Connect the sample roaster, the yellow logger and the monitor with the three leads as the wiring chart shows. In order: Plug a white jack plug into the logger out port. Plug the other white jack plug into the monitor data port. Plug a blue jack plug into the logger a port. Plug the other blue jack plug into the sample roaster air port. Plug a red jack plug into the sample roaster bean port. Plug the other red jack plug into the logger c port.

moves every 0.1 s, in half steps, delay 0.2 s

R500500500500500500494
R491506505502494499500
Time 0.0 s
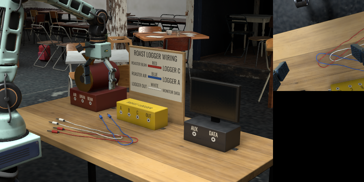C515 R460603657500600500427500569138e398506601

R475516514503482497484
R454528526505468496500
R436540536506456495482
R424548544509448495500
R420550545510446497481
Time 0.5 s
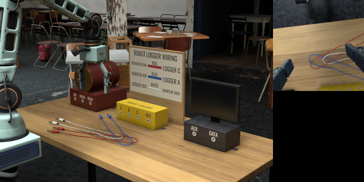C515 R451609662502600504414500551115e394505600

R418552546510444497500
R418552546512444498481
R417550547513444500500
R418550546511444501481
R418552546513444502500
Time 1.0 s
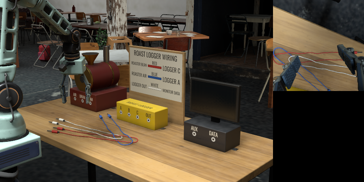C515 R426625675500599515400500496082e391505601

R418552546511444504481
R418550546512444505500
R418550546511444507482
R417552544511444507500
R420550545511446507486
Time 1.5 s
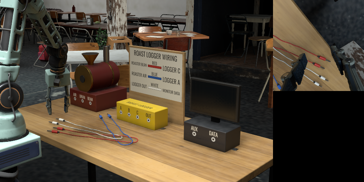C515 R406637686488597521413500450054e399507611

R426546542509450508500
R437538538506458508494
R451530529505466506500
R466520519504476505500
R481512511503488503500
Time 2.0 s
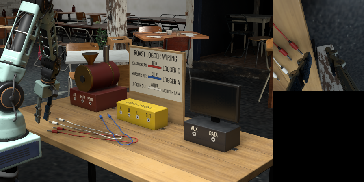C515 R387649696474595519442500418036e412516626

hold
R500500500501500502500
hold
hold
hold
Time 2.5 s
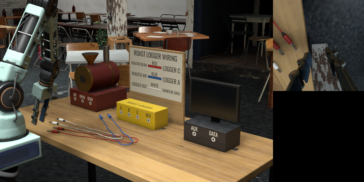C515 R385650697471594518447500415036e414517628

B504502500
B514507500
B527513500
B539519500
B549523500
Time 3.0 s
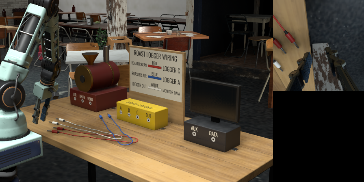C515 R387650703471594519447500415036e416517634

B553525500
B553526500
B547523500
B540520500
B529514500
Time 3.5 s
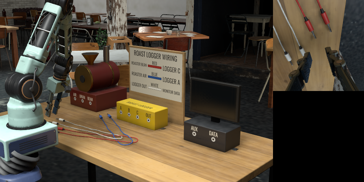C515 R396650732471594518447500415036e425517662

B516508500
hold
hold
hold
hold
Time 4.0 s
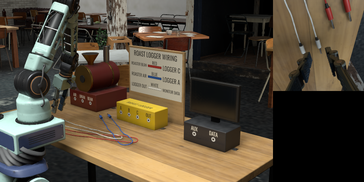C515 R399650740471594518447500415036e428517671

hold
hold
R495516504
R491532508
R488546510500502500500
R489548509
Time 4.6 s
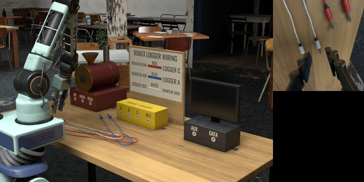C515 R398653740471594518447500415036e429519674

R494546505
R498540501
R500532500
R500522500
R500512500
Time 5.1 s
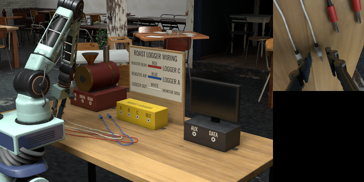C515 R396665742471594518446500416036e432526683

hold
hold
hold
R500500500500500500464
hold
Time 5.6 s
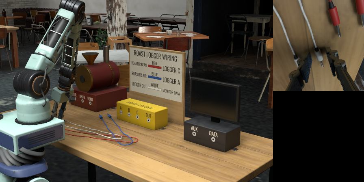C515 R396667742471594519446500416036e432527684

hold
hold
hold
hold
R501488502
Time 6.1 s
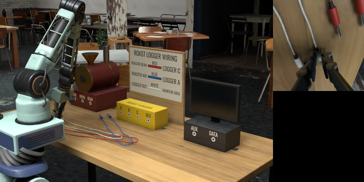C515 R396667742471594519446500416013e432527684

R501468502
R512448495500508500500
R531434487500518500500
R557440475500530500500
R584460466498544501500
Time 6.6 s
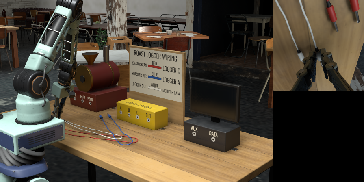C515 R401655740473594522438501421013e429520675

R600478460498554501500
R601484458500556500500
R601482458500556500500
R601482458499556498500
R604488459499558498500
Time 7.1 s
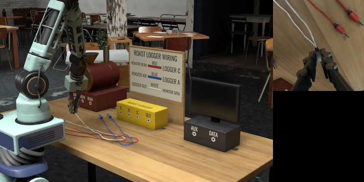C515 R425649731484594531410500456013e428512658

R603494457499556498500
R603502457499556498500
R603512457499556498500
R604520459500556500500
R604524459500556500500
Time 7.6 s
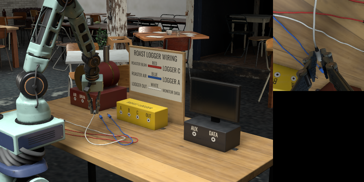C515 R455649719504594534401500512013e427511652

R603526457499556498500
R598526458499556498500
R588522462499550498500
R578518468499542498500
R560516475499532498500
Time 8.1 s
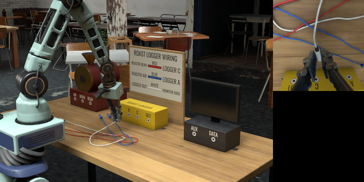C515 R480655709518594529416499555013e434515656

R543510482499524498500
R523506491499514498500
hold
hold
hold
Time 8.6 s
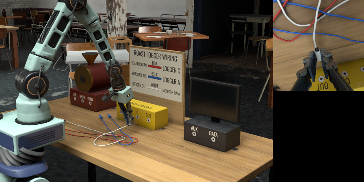C515 R490657705524594525428500570013e436517661

hold
R500500500
R510500502
R525500505
R540502510502500499500
R547502518
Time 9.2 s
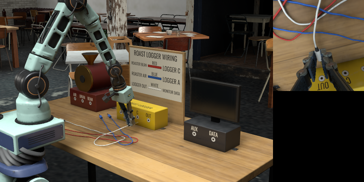C515 R492657706524594524428500570013e437518661

R542500522
R535500525
R525500523
R518500518
R514498514
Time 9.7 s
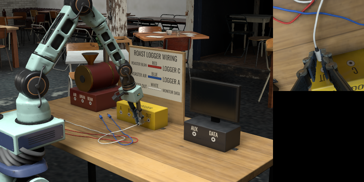C515 R502658712524594525428500569013e441522665

R513500512
R511500509
R504500505500502497500
hold
hold
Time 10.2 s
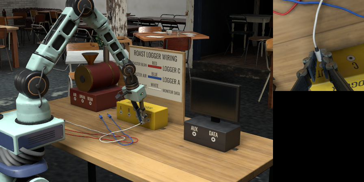C515 R504658714524594525428500570013e442523667

R504498502
R507498505500500500500
R512496511498500501500e496506520
R516496515498502501500
R520498517
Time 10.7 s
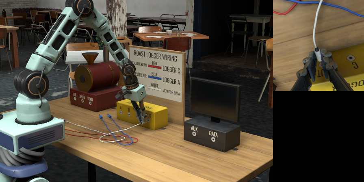C515 R505658715523594524428500570013e442524669

R519498516
R523496517
R527496522503500495500
R527498522
R523498517
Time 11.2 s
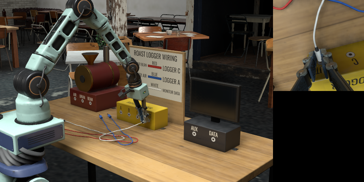C515 R508657718521595523429499570013e442526672

hold
hold
R512498508503500495500
R508498503
R503498500502500496500
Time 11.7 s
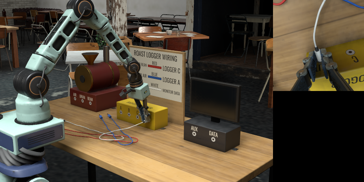C515 R508658718522595522429500570013e442526673

R500500497
R499500496
hold
hold
R499500496498500501523
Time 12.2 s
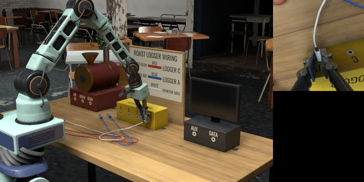C515 R508658718523594523428500570013e442525672

hold
R499500498
hold
hold
hold
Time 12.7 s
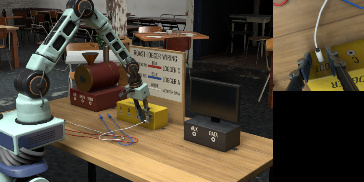C515 R508658718523595523428500570036e442525672

R496490495
R487474488
R470458483500496500500
R447446487500486500500
R422452504500472500500
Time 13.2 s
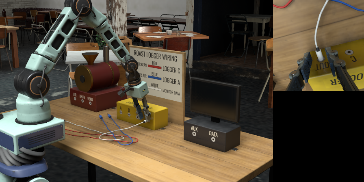C515 R505653716523595523428500569036e438521669

R401474526500458500500
R393494544501448502500
R387500549500444503500
R387500549498444501500
R385500550500444500500
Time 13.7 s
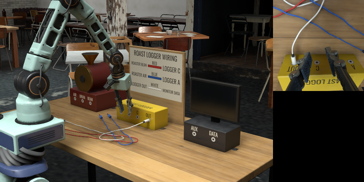C515 R479646722512594530407500536036e429514661

R387500552501444502500
R387502549503444503500
R387504552501442502500
R387508549501444502500
R387510549500444503500
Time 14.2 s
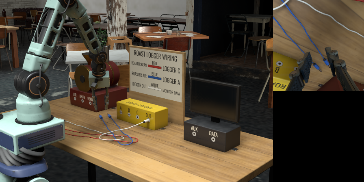C515 R448646736496594533401501484036e426513662

R390510549500444503500
R391510548501446502500
R393512547501448502500
R406510541501454502500e496520545
R422508535501460502500e496518538
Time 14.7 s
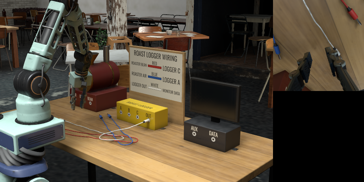C515 R415649749478594525425500434036e426517672

R438506526501470502500e499516530
R459504517501480502500e500512521
R477502509501488502500
hold
R498500501
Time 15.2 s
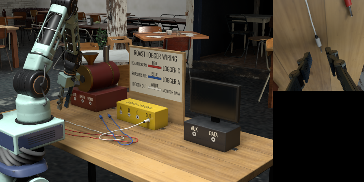C515 R402651754473594520441500420036e425521680

hold
hold
R500514500
R500528500
R500544497
R500552497500502500500
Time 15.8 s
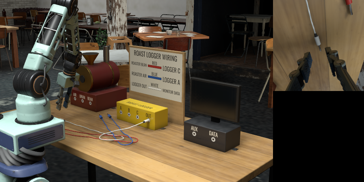C515 R402653754473594520440500420036e426522681

R500550497
R502540499
R500530500
R500522500
R500512500
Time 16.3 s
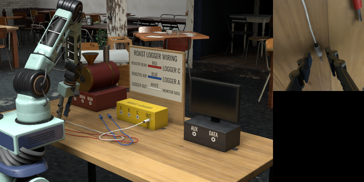C515 R403665754473594521440500420036e430529688

hold
hold
hold
R500500500500500500464
hold
hold
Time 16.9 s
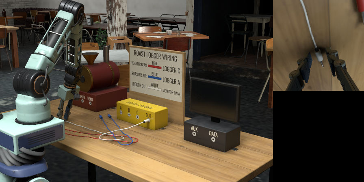C515 R403667754473594521440500420033e430530689

hold
hold
hold
R500488500
R500468500
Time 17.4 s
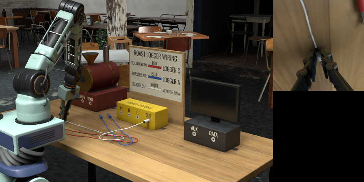C515 R403667754473594521440500420013e430530689

R511448491500504500500
R532436476500510500500
R558446454500518500500
R580466437498526501500
R592484427498530501500
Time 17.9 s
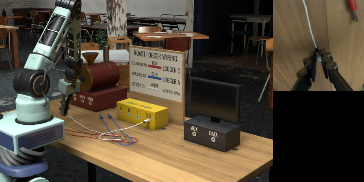C515 R407655750474594523435501424012e428520676

R598490424498532501500
R598490424500532500500
R598490424500532500500e500482442
R598490421497532500500e494484447
R597488423497530500500
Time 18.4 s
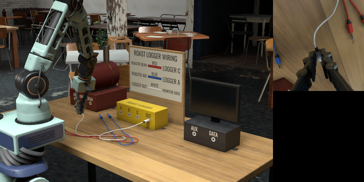C515 R436650729482594530415500448012e432514658

R600488423499532498500
R597490423499532498500
R595492424499530498500
R598492424500532500500
R598496424498532501500
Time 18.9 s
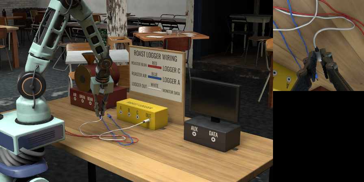C515 R460648710491594533404500472012e433512645

R598500424497532500500
R595504424499532498500
R597506423499532498500
R598510421499532498500
R598514424499532498500
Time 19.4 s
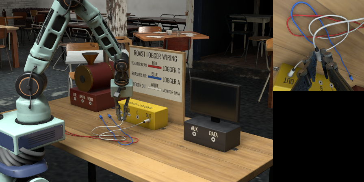C515 R489647688501594535400500505012e439514638

R598514424499532498500
R598514424499532498500
R595516424499532498500
R597516423500532497500
R598516421500532497500
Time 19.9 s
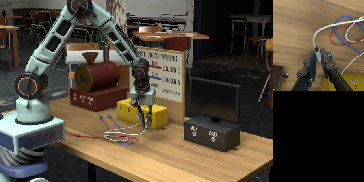C515 R513651670510594533405499531012e450521632

R598514421499532498500
R595514427499532498500e544538496
R592514429499530498500e543540498
R580512440499526498500
R568510447499522498500
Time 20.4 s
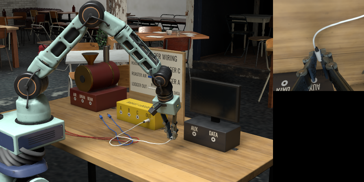C515 R542655647519594528419499559012e462532629

R550508460500518497500
R532506473500512497500
R520502486499506498500
hold
hold
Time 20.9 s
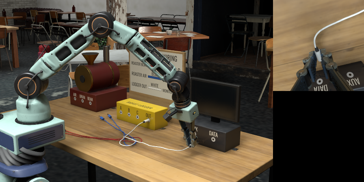C515 R554657638524594525428500570012e468539627

hold
hold
hold
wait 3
R518500506500502500500
R537500513
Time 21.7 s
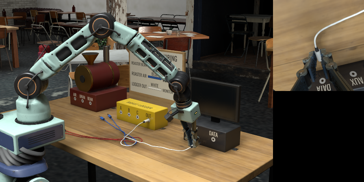C515 R555657638524594524429500570012e468539628

R549502521500502500500
R552502527
R545500528
R533500527500500497500
R524500522
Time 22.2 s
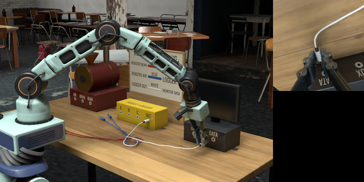C515 R567657644524594524430500571012e474547632

R520500517
R516500515
R512500514
hold
R503500503
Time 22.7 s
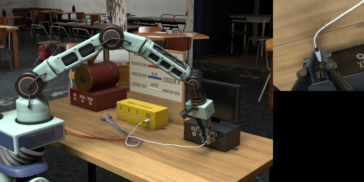C515 R571657649525594524430500571012e476551635

R501500502
hold
R501500502
R505500506
R510500512502500499500
R514500517
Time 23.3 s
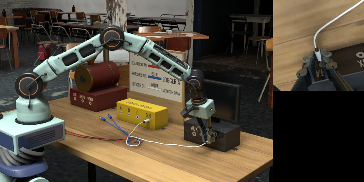C515 R572657649524594524430500571012e477551635

R518498521502502496500
R517498520
R521498524
R522498526
R526498528
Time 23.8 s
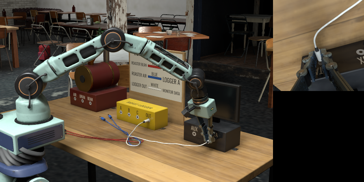C515 R574657651524594523430500572013e478553637

hold
R513498515
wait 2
R508498509
R504500505
R500500500503498497500
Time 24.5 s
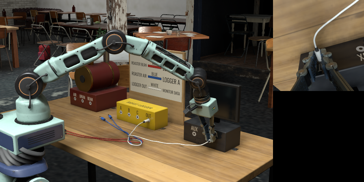C515 R575657653524594523430500572012e478555637

R497500497
hold
hold
R497500497498500501523
hold
